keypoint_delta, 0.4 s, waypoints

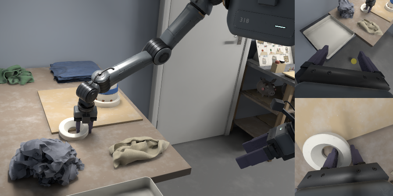R -221 717 1160, -10 97 20, 96 5 27, 42. L 295 437 648, -70 67 25, 45 14 88, 94. Base. Camera 735, 4 42 91, 100 -9 0

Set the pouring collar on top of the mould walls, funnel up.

R504430521513502499496501488 L500500500
